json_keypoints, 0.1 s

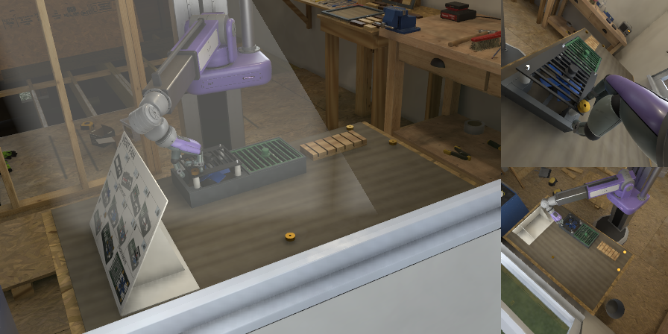R 662 -213 120, 0 0 -100, -17 98 0, 22, tips 15 21 122, 14 79 123, 6 36 87, -9 31 78, -18 32 70. Base. Camera 2049 -363 870, -85 20 -48, 27 96 -7
{"arm": {"points": [662.0, -213.1, 240.2, 665.7, -233.7, 120.2, 658.4, -192.6, 120.1], "thumb": [14.7, 20.7, 122.1], "index": [14.1, 78.7, 122.9], "middle": [6.2, 36.3, 87.0], "ring": [-8.6, 31.3, 78.4], "little": [-17.8, 31.9, 69.9]}, "base": [0.0, 0.0, 0.000]}

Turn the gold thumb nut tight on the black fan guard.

{"arm": {"points": [662.2, -213.9, 240.1, 664.5, -226.9, 120.1, 659.9, -200.9, 120.1], "thumb": [14.6, 20.8, 122.1], "index": [15.3, 68.2, 122.0], "middle": [5.9, 35.8, 86.8], "ring": [-8.4, 31.4, 77.3], "little": [-17.6, 32.1, 70.4]}, "base": [0.0, -0.1, 0.000]}
